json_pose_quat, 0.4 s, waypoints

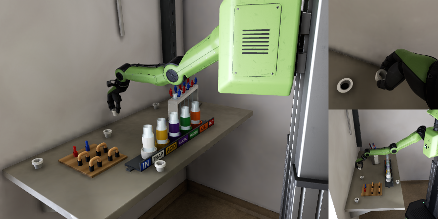R 691 -434 885, 0 0 -100, 81 -59 0, 32, tips 15 23 124, 24 70 125, 6 71 125, -10 43 56. Base. Camera 29 759 1344, 31 -89 -33, -95 -31 -4
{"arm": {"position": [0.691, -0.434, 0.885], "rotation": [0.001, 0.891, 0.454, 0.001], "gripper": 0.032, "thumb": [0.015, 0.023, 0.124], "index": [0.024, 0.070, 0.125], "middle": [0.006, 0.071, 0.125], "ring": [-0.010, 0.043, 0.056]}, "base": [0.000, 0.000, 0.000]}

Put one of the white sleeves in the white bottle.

{"arm": {"position": [0.589, -0.339, 0.918], "rotation": [0.002, 0.883, 0.470, 0.002], "gripper": 0.018, "thumb": [0.016, 0.045, 0.118], "index": [0.023, 0.059, 0.122], "middle": [0.006, 0.059, 0.121]}}
